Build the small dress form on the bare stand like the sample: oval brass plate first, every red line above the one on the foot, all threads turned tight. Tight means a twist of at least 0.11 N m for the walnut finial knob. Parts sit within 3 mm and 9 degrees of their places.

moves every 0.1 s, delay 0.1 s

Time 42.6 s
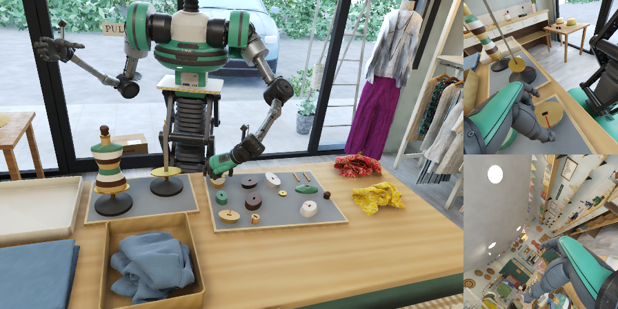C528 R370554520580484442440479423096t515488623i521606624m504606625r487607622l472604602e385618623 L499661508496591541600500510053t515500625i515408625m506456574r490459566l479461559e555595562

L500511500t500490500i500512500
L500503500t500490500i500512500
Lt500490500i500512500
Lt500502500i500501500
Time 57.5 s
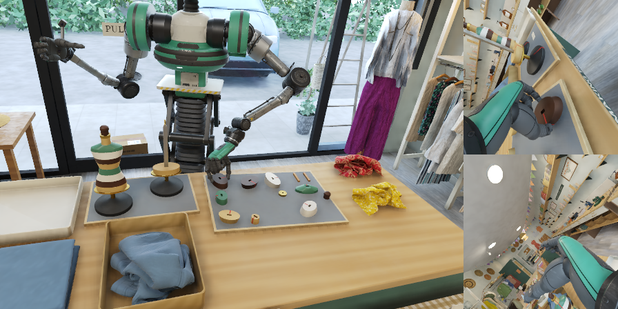C528 R370554520580484442440479423096t515488623i521606624m504606625r487607622l472604602e385618623 L501665509516593466590500543033t515488624i515424625m506455563r490457556l478459551e575588584

hold
Lt500502500i501499500
L500493500t500502500i500498500
L500484500t500504500i500495500m500500501
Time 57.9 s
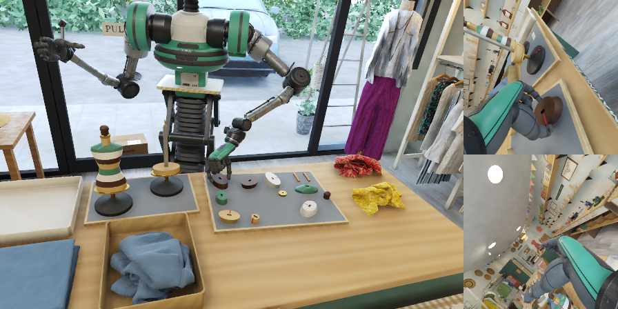C528 R370554520580484442440479423096t515488623i521606624m504606625r487607622l472604602e385618623 L501665509515593468590500543037t515490624i515421625m506455563r490458556l478459551e575587583

L500479499503500501500t500508500i500489500m500501505r500502503l501502502
L500480498508500504500t500513500i500485500m500500506r500501506l500502505
L501487498516500507500t500510500i500487500m500500506r500501505
L503495496523500510500m500500506
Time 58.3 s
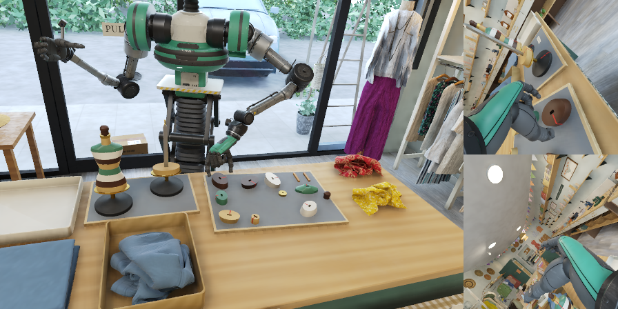C528 R370554520580484442440479423096t515488623i521606624m504606625r487607622l472604602e385618623 L501657508512596476590500543054t515500624i515408625m506456568r490460560l478461555e577583582

L503499494527500512500m500501505r500500502l500500502
L502500494529500514500r500500502
L501499495527500513500l501500502
L500499497523500511500r500500502
